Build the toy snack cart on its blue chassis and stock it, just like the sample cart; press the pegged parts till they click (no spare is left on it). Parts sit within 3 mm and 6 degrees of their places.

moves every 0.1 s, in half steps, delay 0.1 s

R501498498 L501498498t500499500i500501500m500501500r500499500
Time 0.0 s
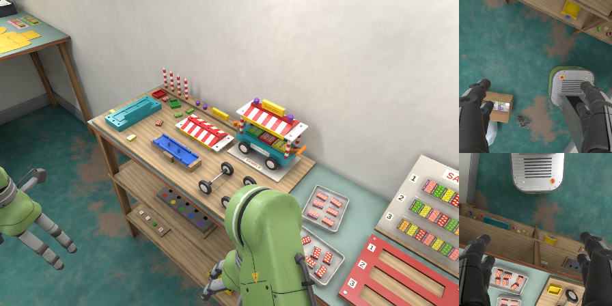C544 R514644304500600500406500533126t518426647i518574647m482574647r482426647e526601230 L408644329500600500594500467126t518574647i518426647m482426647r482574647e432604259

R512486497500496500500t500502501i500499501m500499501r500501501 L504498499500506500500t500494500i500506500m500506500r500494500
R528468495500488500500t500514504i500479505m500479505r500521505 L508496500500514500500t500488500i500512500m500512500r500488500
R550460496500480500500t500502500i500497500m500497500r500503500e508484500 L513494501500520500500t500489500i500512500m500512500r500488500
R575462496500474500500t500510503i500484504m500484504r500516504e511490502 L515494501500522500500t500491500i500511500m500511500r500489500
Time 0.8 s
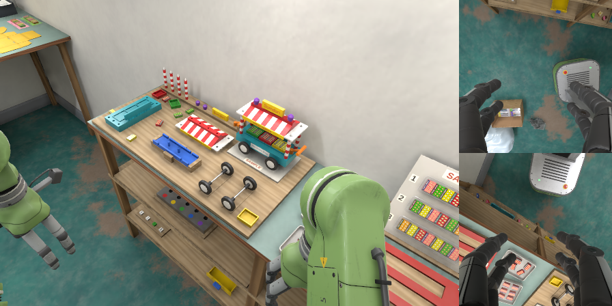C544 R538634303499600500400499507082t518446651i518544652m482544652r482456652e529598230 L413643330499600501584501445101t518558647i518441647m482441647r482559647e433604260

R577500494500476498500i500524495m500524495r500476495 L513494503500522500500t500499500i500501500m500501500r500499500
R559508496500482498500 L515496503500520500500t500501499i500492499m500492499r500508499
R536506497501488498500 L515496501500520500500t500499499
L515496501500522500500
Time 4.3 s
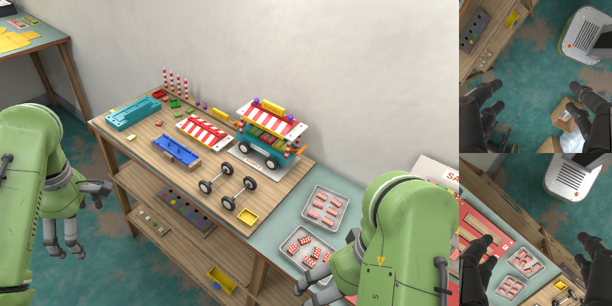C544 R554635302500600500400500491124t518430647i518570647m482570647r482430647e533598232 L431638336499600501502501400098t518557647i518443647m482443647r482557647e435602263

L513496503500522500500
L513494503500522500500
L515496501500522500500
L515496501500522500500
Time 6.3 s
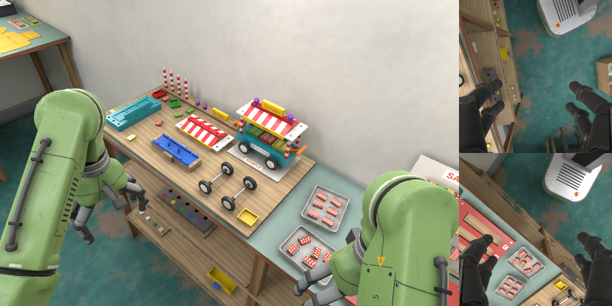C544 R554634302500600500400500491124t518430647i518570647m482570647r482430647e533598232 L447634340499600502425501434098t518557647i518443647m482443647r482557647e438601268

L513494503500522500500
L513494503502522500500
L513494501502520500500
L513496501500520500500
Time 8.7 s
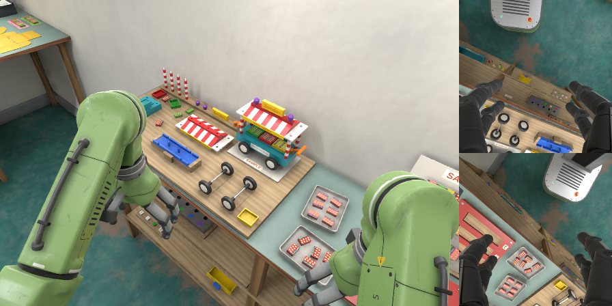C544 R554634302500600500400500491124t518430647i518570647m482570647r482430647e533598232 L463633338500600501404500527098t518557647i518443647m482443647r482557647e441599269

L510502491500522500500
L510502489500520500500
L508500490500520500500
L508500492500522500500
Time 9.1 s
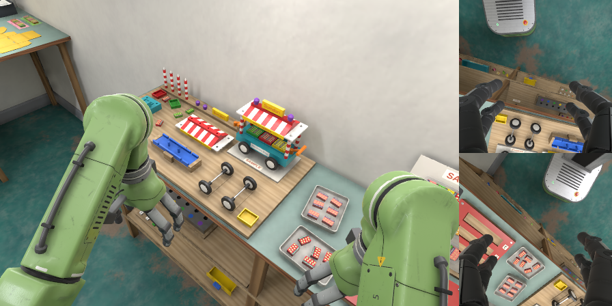C544 R554635302500600500400500491124t518430647i518570647m482570647r482430647e533598232 L465633336500600501410500543098t518557647i518443647m482443647r482557647e441599268

L510500491500522500500
L510502489500522500500
L510502489500522500500
L510502489498522500500
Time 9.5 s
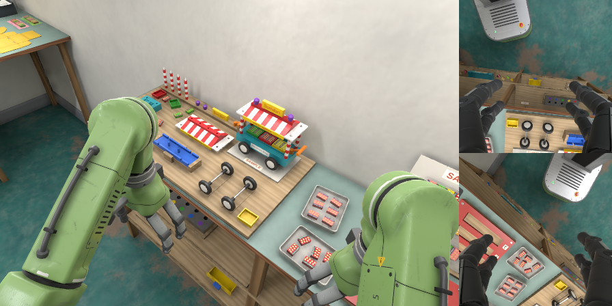C544 R554634302500600500400500491124t518430647i518570647m482570647r482430647e533598232 L467634335500600501417500555098t518557647i518443647m482443647r482557647e442600267

L508502490498520500500
L506502490500518500500
hold
L501500496
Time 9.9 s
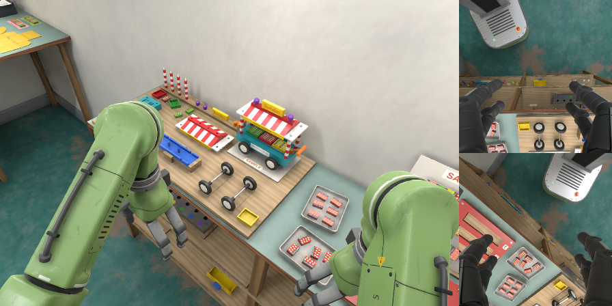C544 R554635302500600500400500491124t518430647i518570647m482570647r482430647e533598232 L469634333500600500427500568098t518557647i518443647m482443647r482557647e442600266

hold
L500498498
hold
L500498498500502500500 B502503499
B505509497
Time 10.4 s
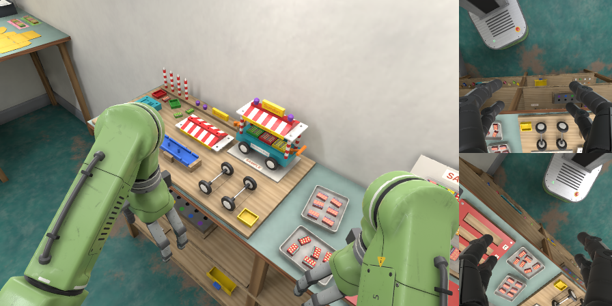C544 R554635302500600500400500491124t518430647i518570647m482570647r482430647e533598232 L469634332500600500428500570098t518557647i518443647m482443647r482557647e442600266

B508515494
B512521492
B516527490
B519532487
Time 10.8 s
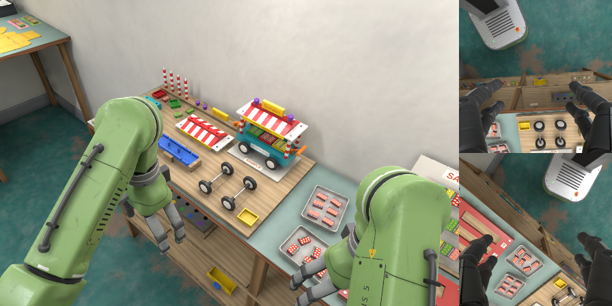C544 R552635304500600501400500492124t518430647i518570647m482570647r482430647e529598236 L468634336499600500430499571098t518557647i518443647m482443647r482557647e438600272

B521537485
B524542483
B527547482
B530550481
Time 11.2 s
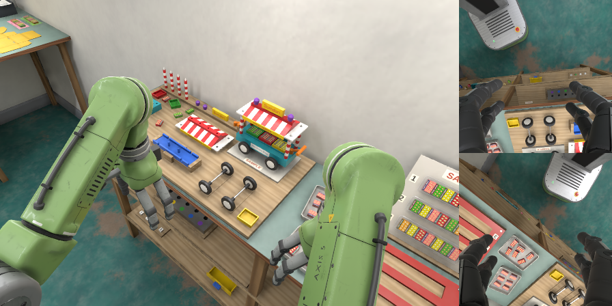C544 R544635314500600500400500496124t518430647i518570647m482570647r482430647e518598248 L461634349500600500433500574098t518557647i518443647m482443647r482557647e429600287

B532553479
B533556478
B534559477
B536561476
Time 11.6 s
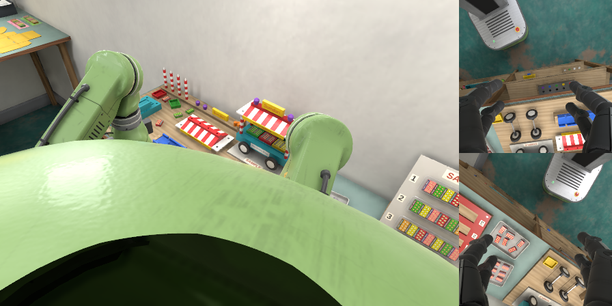C544 R532635332500600500400500503124t518430647i518570647m482570647r482430647e503598266 L452634373500600500438500579098t518557647i518443647m482443647r482557647e417600311

B537562475
B537562475
B536562476
B536561476
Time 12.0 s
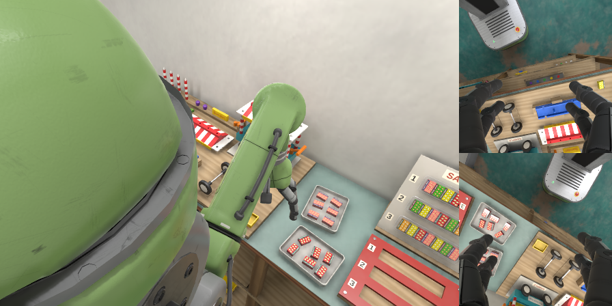C544 R521634352500600500401500510124t518430647i518570647m482570647r482430647e487598288 L444634399500600500444500583098t518557647i518443647m482443647r482557647e404600339

B535560476
B534558477
B533556478
B532553479
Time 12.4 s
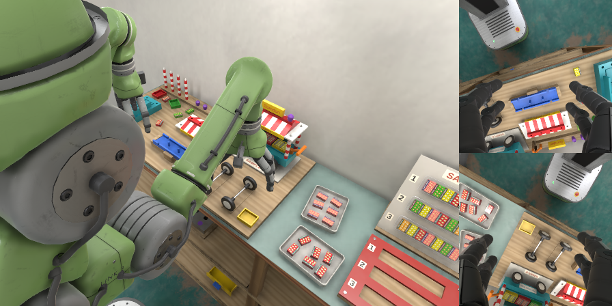C544 R511634372500600500402500517124t518430647i518570647m482570647r482430647e473598311 L438635424500600500450500587098t518557647i518443647m482443647r482557647e394600368

B529549481
B526545483
B524541484
B521536486
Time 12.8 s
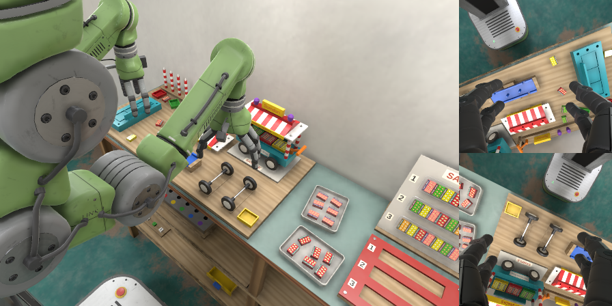C544 R505635388500600500403500523124t518430647i518570647m482570647r482430647e462598330 L435635444500600500455500589098t518557647i518443647m482443647r482557647e387600392

B517531488
B514525490
B511520492
B508514495
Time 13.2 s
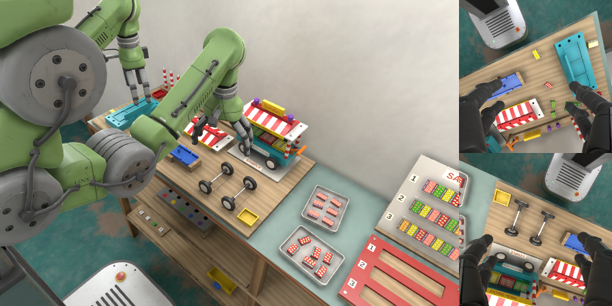C544 R501634401500600500404500527124t518430647i518570647m482570647r482430647e456598343 L433635460500600500459500591098t518557647i518443647m482443647r482557647e383600407

B504507497
hold
hold
hold
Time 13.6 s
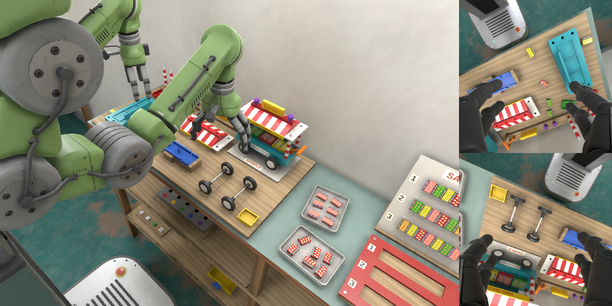C544 R500634404501600500404501528124t518430647i518570647m482570647r482430647e455598346 L432635464500600500460500592098t518557647i518443647m482443647r482557647e383600411

hold
hold
hold
R493516504500478500500 L481504525500492500500
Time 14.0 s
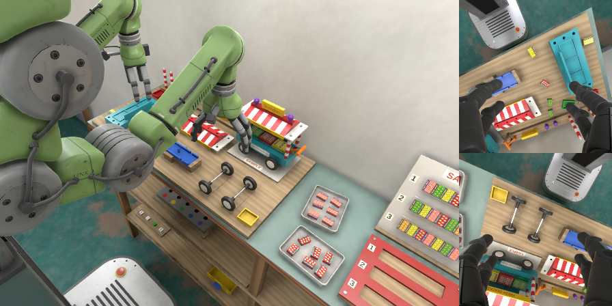C544 R500634403500600500404500528124t518430647i518570647m482570647r482430647e455598346 L433634463500600500460500592098t518557647i518443647m482443647r482557647e383600411

R489536505500456500500 L466510549500482500500e500498516
R489554505500440500500e498512499 L456528564500476500500e497502523
R491562506500432500500e494504493 L451546571500472500500e498512525
R491568504502428500500e495500495 L452562573502470500500e499526529
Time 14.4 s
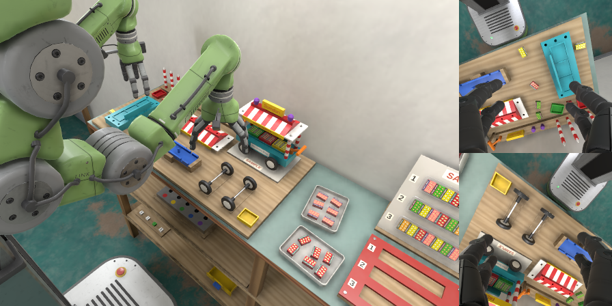C544 R499640404500600500400500507124t518430647i518570647m482570647r482430647e454600346 L428636470500600500452500588098t518557647i518443647m482443647r482557647e383600415

R493568504502428500500 L454572566502470500500
R494566501502430500500 L462582554502470500500
R496562501502432500500 L472584539502472500500
R498552499502444500500 L483574523502476500500
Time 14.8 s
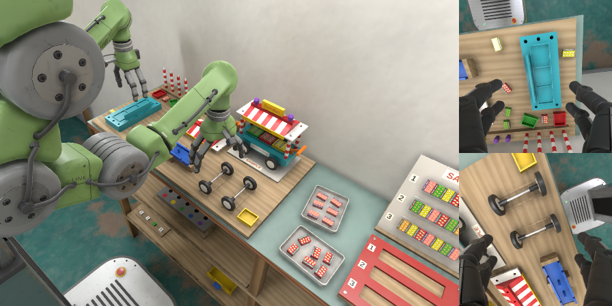C544 R498657406500600500415499448124t518430647i518570647m482570647r482430647e453602344 L418653487500600499432501573098t518557647i518443647m482443647r482557647e383606421

R499538496502458500500 L492558510504482499500
R499520496500478498500 L496532501
R499506496500494498500 L500510498502498501500
hold
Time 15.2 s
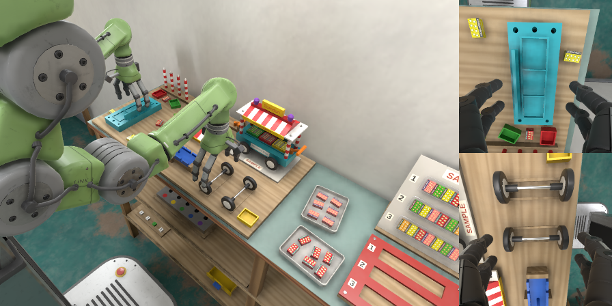C544 R497665406500600499436500423124t518430647i518570647m482570647r482430647e452605344 L416666491500600499423501564098t518557647i518443647m482443647r482557647e382611422

L500498498
hold
hold
L499498496
L499496496
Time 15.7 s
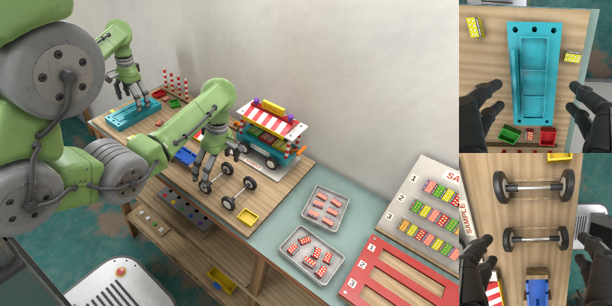C544 R497666406500600500436500423124t518430647i518570647m482570647r482430647e452605344 L416666490500600500423500564098t518557647i518443647m482443647r482557647e382611422

hold
hold
hold
R500516498
R500534498
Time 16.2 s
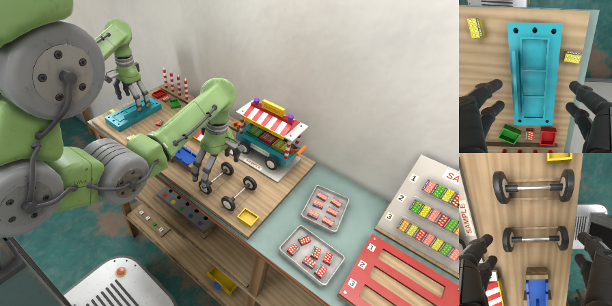C544 R497666406500600500436500424124t518430647i518570647m482570647r482430647e452605343 L416666490500600500423500564098t518557647i518443647m482443647r482557647e382611421

R501540498502500501500
R501534498
R499520496
hold
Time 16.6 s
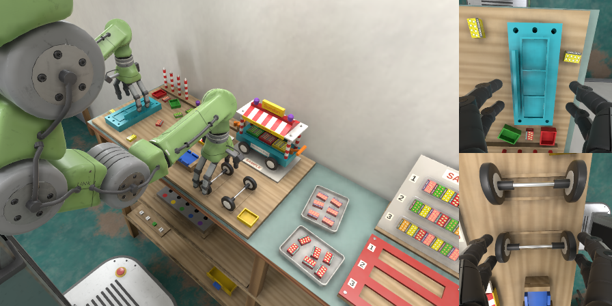C544 R498673406499600500436500424124t518430647i518570647m482570647r482430647e452608343 L416666490500600500423500564098t518557647i518443647m482443647r482557647e382611421

hold
Rt500504500i500497500m500497500r500503500
Rt500506500i500495500m500495500r500505500
Ri500495500m500495500r500505500
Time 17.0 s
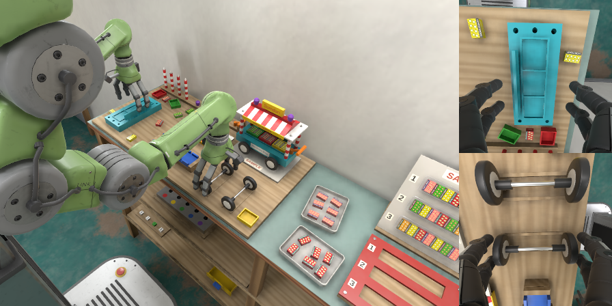C544 R497674405500600500436500424123t518431647i518569647m482569647r482431647e452608343 L416666490500600500423500564098t518557647i518443647m482443647r482557647e382611421

Rt500503500i500495500m500495500r500505500
Rt500502500i500495500m500495500r500505500
Rt500502500i500495500m500495500r500505500
Rt500503500i500501500m500501500r500499500
Rt500504501i500492502m500492502r500509502
Rt500513502i500477502m500477502r500524502
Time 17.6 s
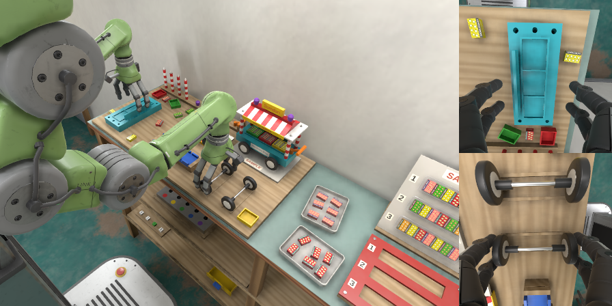C544 R498674405500600500436500424110t518436647i518562646m482562646r482437646e452608343 L416666490500600500423500564098t518557647i518443647m482443647r482557647e382611421

Rt500523502i500461500m500461500r500538500
Rt500525502i500460499m500460499r500540499
hold
Ri500462499
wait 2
R493480504
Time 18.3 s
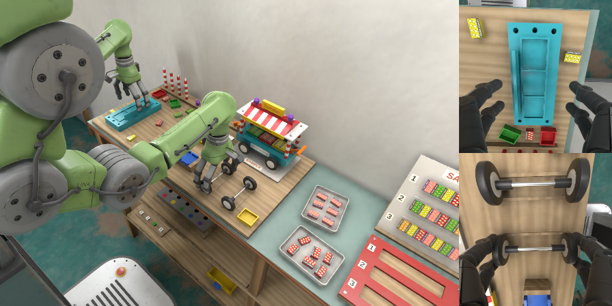C544 R498674405500600500436500424106t518438647i518560647m482560647r482438647e452608343 L416666490500600500423500564098t518557647i518443647m482443647r482557647e382611421

R484462510
R463460527
R442468543
R432478551
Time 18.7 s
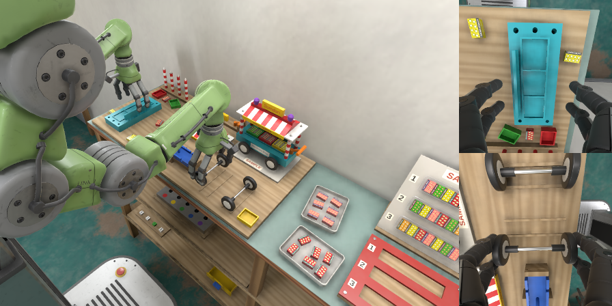C544 R494668409500600501435500424106t518438647i518560647m482560647r482438647e452606344 L416666490500600500423500564098t518557647i518443647m482443647r482557647e382611421

R431486554
R432494551
R439502545
R455512533
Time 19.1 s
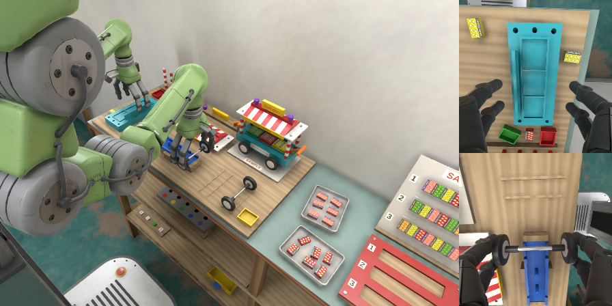C544 R479665421500600500435500424106t518438647i518560647m482560647r482438647e451606349 L416666490500600500423500564098t518557647i518443647m482443647r482557647e382611421

R472518519
R485512508
hold
hold
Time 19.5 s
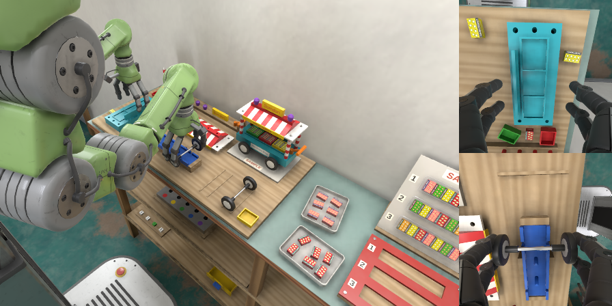C544 R472668427500600500435500424106t518438647i518560647m482560647r482438647e451607352 L416666490500600500423500564098t518557647i518443647m482443647r482557647e382611421

hold
hold
hold
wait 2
R501510496
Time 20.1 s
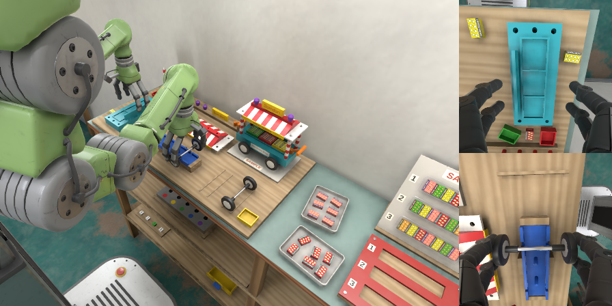C544 R472668426500600500436500424106t518438647i518560647m482560647r482438647e451608352 L416666490500600500423500564098t518557647i518443647m482443647r482557647e382611421

R503520495
R501524498
R501522498500500500500t500519502i500471501m500471501r500530501
R500512498t500506501i500490501m500490501r500510501
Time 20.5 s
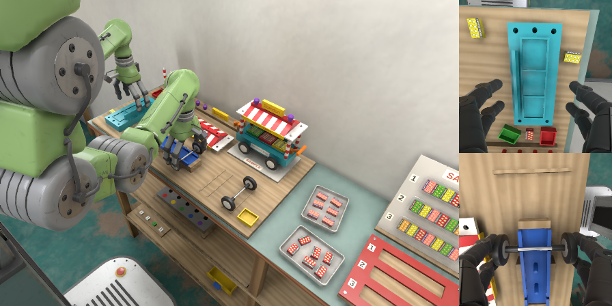C544 R473673426499600500436500424106t518438647i518560647m482560647r482438647e451609352 L416666490500600500423500564098t518557647i518443647m482443647r482557647e382611421

R500502498t500499500i500501500m500501500r500499500
Rt500499500i500501500m500501500r500499500
Rt500499500i500502500m500502500r500498500
R500500498t500498500i500502500m500502500r500498500
Rt500495500i500506500m500505500r500495500
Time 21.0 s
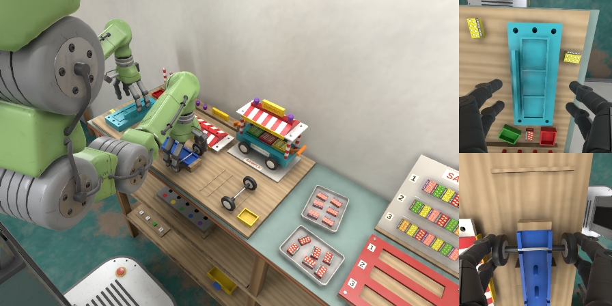C544 R473673426499600500436500424111t518436647i518562647m482563647r482436646e451609352 L416666490500600500423500564098t518557647i518443647m482443647r482557647e382611421

Rt500494500i500506500m500506500r500495500
Rt500496500i500505500m500505500
hold
hold
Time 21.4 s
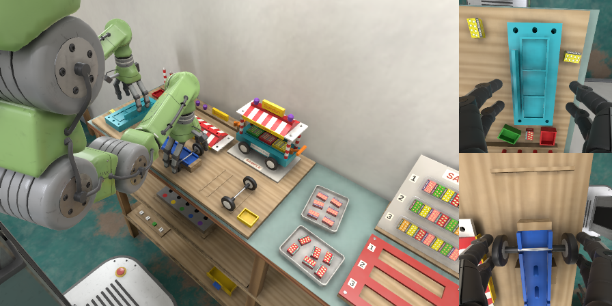C544 R473674426499600500436500424123t518430647i518569647m482569647r482430646e451609352 L416666490500600500423500564098t518557647i518443647m482443647r482557647e382611421

Rt500501500
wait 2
R500478498
R501456496
R512442489
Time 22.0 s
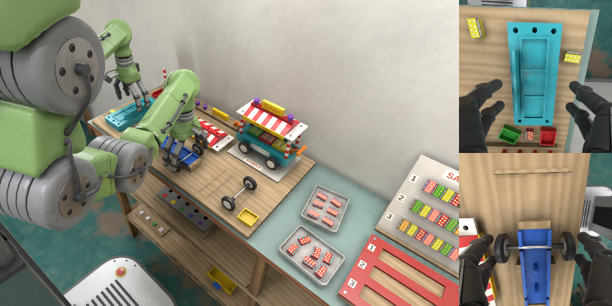C544 R473670426499600500435500424123t518430647i518570647m482570647r482430646e451609352 L416666490500600500423500564098t518557647i518443647m482443647r482557647e382611421

R529438475
R553450456e506472480 Le500502502
R574470439
R584484431
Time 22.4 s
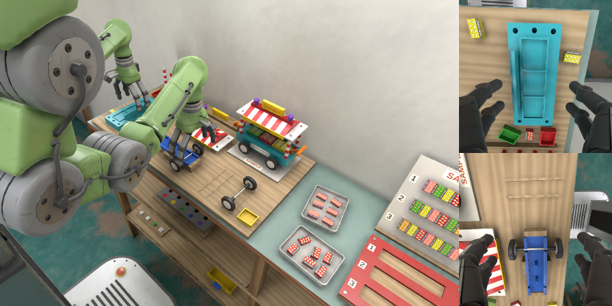C544 R481659419499600501436500424123t518430647i518570647m482570647r482430646e451604349 L416666490500600500423500564098t518557647i518443647m482443647r482557647e382611421

R586492428
R586500430e506506484
R584508431
R583514433
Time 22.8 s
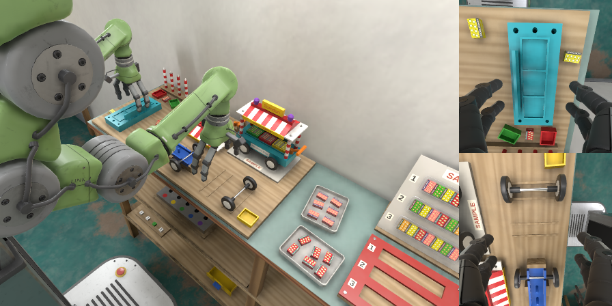C544 R497658406499600501435500424123t518430647i518570647m482570647r482430646e452603343 L416666490500600500423500564098t518557647i518443647m482443647r482557647e382612422

R578520438
R558530451
R537534466
R519522483
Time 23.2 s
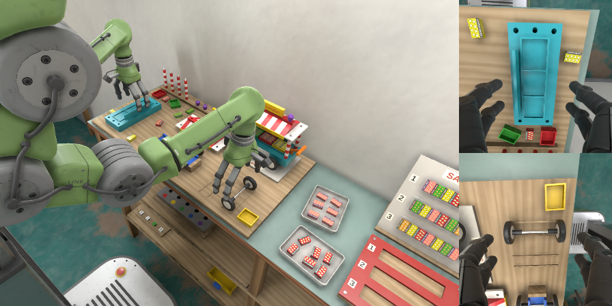C544 R514663392499600500435499424123t518430647i518570647m482570647r482430646e455604342 L416666490500600500423500564098t518557647i518443647m482443647r482557647e382612422

hold
hold
R498500499500500498500
hold
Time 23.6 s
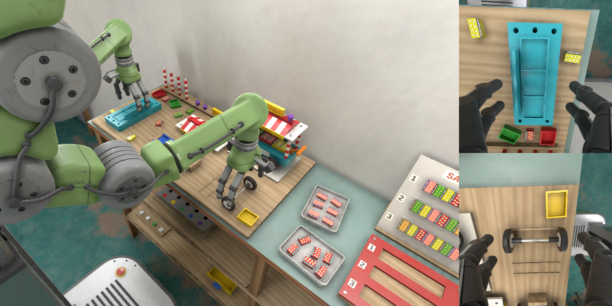C544 R515665391499600500436500424123t518430647i518570647m482570647r482430646e455605342 L416666490500600500423500564098t518557647i518443647m482443647r482557647e382612422

R500502500
R498518500
R498534500
R498540500
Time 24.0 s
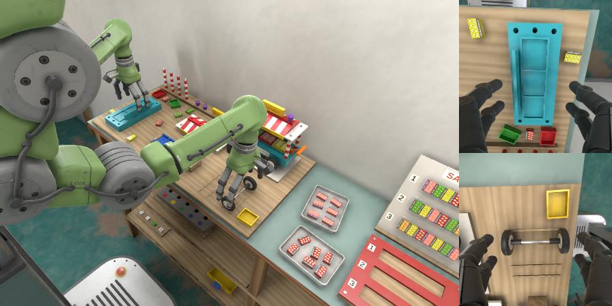C544 R515668391500600500436500424123t518430647i518570647m482570647r482430646e455606342 L416666490500600500423500564098t518557647i518443647m482443647r482557647e382612422

R498536500501500498500
R498520499
hold
hold
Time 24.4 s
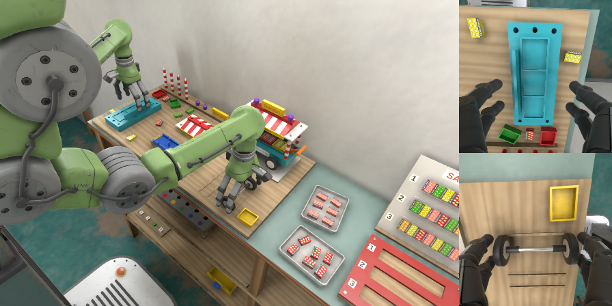C544 R515674391501600500436500424123t518430647i518570647m482570647r482430646e455609342 L416666490500600500423500564098t518557647i518443647m482443647r482557647e382612422

Rt500502500i500498500m500497500r500503500
Rt500504500i500496500m500495500r500506500
Rt500504500i500496500m500495500
R500500498t500503500i500496500m500495500r500505500
Rt500503500i500496500m500495500r500505500
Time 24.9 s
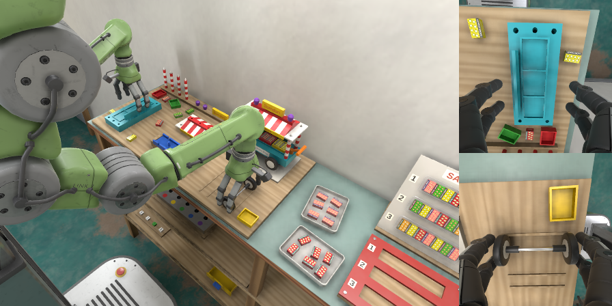C544 R515674391501600500436501424115t518434647i518566647m482565647r482436646e455609342 L416666490500600500423500564098t518557647i518443647m482443647r482557647e382612422

Ri500496500m500495500r500505500
Rt500503499i500496499m500501500r500501500
Rt500503499i500501499m500501500
Rt500504501i500493502m500490502r500510502
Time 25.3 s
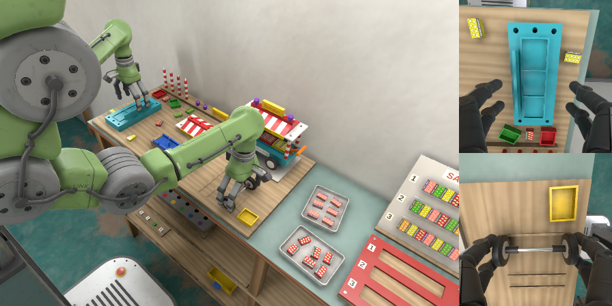C544 R515674391501600500436501424110t518437646i518563646m482564646r482437646e455609342 L416666490500600500423500564098t518557647i518443647m482443647r482557647e382612422

Rt500513503i500477503m500475502r500526502
Rt500523503i500461501m500461500r500539500
Rt500525501i500460499m500460499r500541498
Rt500525501r500541498
hold
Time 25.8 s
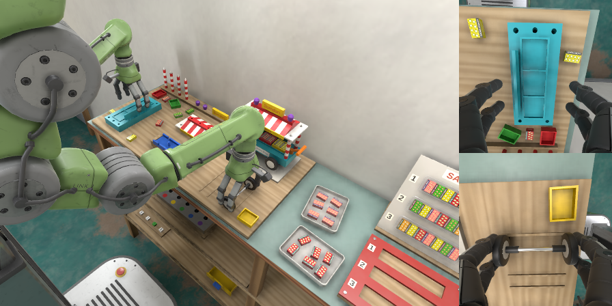C544 R515674391501600500436501424106t518439647i518561647m482561647r482439647e455609342 L416666490500600500423500564098t518557647i518443647m482443647r482557647e382612422

hold
R487478507
R474458519
R451456536
R432464551
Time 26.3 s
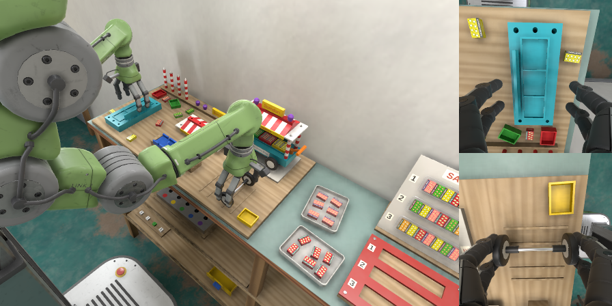C544 R513670393501600500436501424106t518439648i518561647m482561647r482439647e454608342 L416666490500600500423500564098t518557647i518443647m482443647r482557647e382612422

R422468560
R418472563
R418476563
R418480563
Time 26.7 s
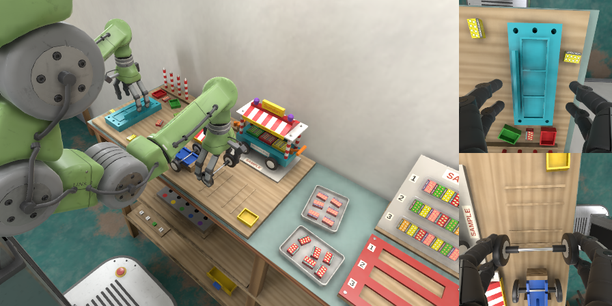C544 R499664404501600500436501424106t518439648i518561647m482561647r482439647e452606343 L416666490500600500423500564098t518557647i518443647m482443647r482557647e382612422

R418484563
R418486563e498492535
R417488565e497490540
R417492565
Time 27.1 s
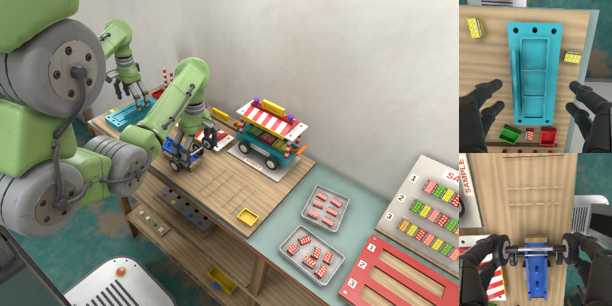C544 R480659420501600500435501424106t518439648i518561647m482561647r482439647e451606349 L416666490500600500423500564098t518557647i518443647m482443647r482557647e382612422

R418500563
R420506562
R424518559
R432532553
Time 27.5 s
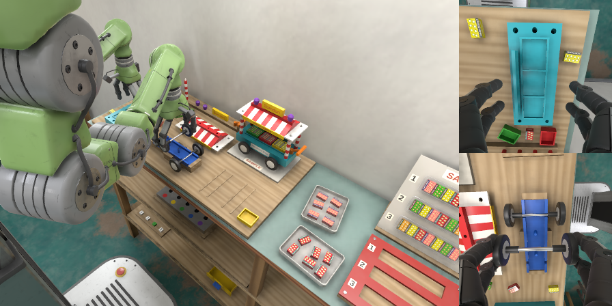C544 R464659433501600500435501424106t518439648i518561647m482561647r482439647e449605359 L416666490500600500423500564098t518557647i518443647m482443647r482557647e382612422

R455542533
R479544515502500500500
R495528503
hold
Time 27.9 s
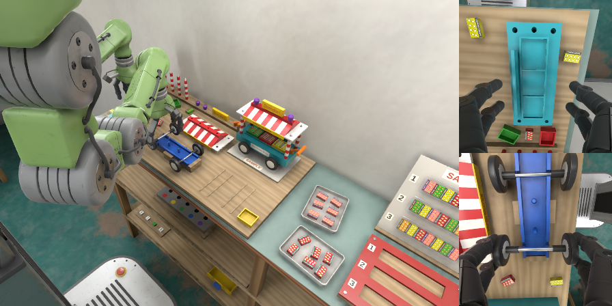C544 R452667444501600500436501424106t518439648i518561647m482561647r482439647e447607367 L416666490500600500423500564098t518557647i518443647m482443647r482557647e382612421

hold
hold
R501508498500498502500
R501518498
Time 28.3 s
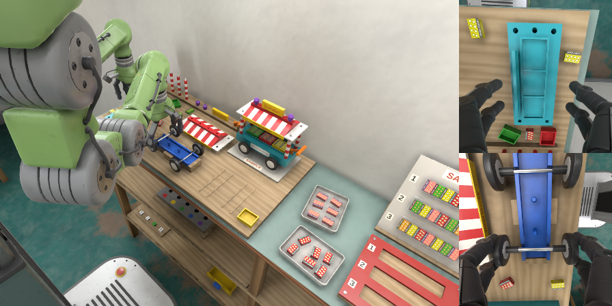C544 R452669444501600500436501424106t518439648i518561647m482561647r482439647e447608366 L416666490500600500423500564098t518557647i518443647m482443647r482557647e382612421

R501520498499500502500
R501518498t500518501i500470501m500470501r500531501
R501512498t500506501i500490502m500490502r500510502
R499504496t500499500i500501500m500501500r500499500
